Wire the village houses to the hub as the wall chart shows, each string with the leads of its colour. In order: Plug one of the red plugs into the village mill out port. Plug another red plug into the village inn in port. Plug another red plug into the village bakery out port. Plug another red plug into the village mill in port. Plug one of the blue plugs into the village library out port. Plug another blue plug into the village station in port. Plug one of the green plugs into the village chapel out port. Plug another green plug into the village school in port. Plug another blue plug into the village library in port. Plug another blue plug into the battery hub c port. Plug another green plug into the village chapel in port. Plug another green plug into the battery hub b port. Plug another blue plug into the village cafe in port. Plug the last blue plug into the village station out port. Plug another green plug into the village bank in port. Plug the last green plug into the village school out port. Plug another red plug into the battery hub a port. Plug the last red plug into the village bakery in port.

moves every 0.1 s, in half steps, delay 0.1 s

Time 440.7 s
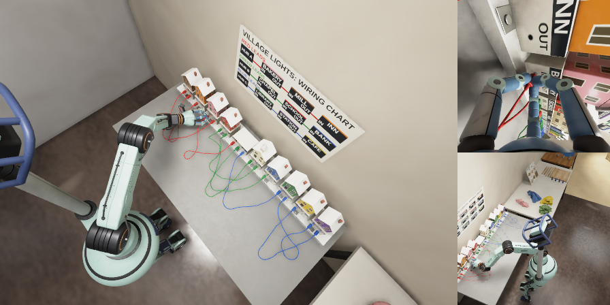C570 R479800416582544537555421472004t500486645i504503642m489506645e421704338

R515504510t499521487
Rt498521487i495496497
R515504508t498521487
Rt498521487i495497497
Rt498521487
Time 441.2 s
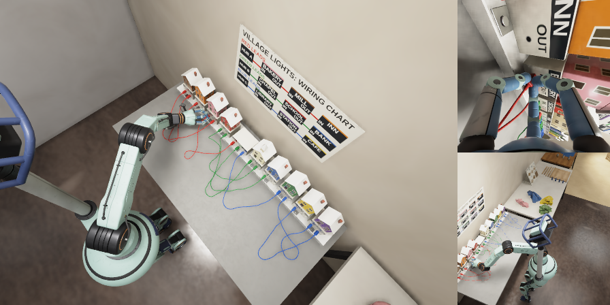C570 R481800417582544537555421472005t500486645i504503642m489506645e421705338

Rt498521487
Rt498521487i496497498
Rt499516491i497498498m519486486
R508504503t500506497i499499499m506494496
Rt500499500i501501500m499500500
R504502500t500497500i503501500m497501500
R502502498t500495500i505503501m496501500
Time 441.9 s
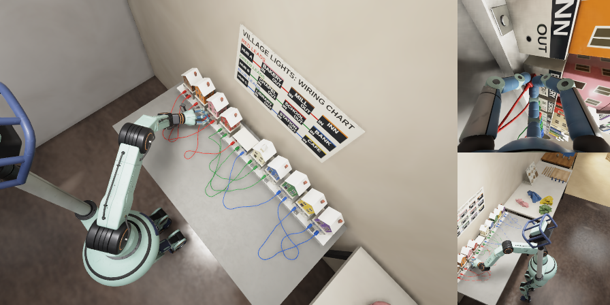C570 R481800417582544537555421472007t500485645i504503641m488507645e421705338

R496496500t500490501i513507504m491504501
R488488499t500489501i513507504m490505501
R480476498t500495501i511506503m493504501
R472466495498500502500t500496501i510506502m494504501
R464456481495500505500t500488500i515509501m488507500
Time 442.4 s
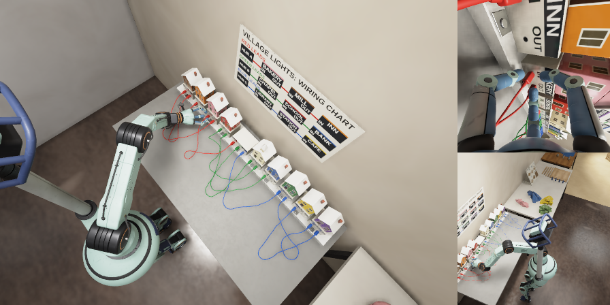C570 R478796416582544537555421472032t500474646i518511645m478512646e420702338

R456450466493500509500t500488500m489507500
R450442451488500513500i510505501m492505500
R445438441486500516500
R443438437486502516500
R447440441486502516500
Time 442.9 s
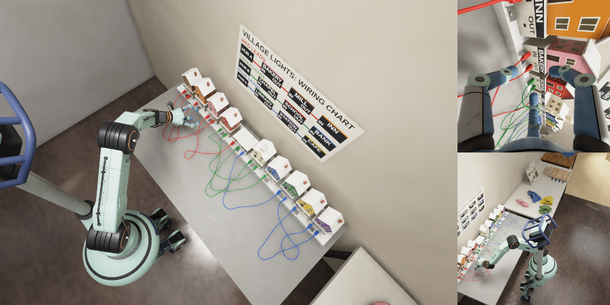C570 R465782405576556533563425479059t500462646i532518647m468519646e414683328

R459454455488502513500
R472468468491502509500
R486486482
R495494495
hold
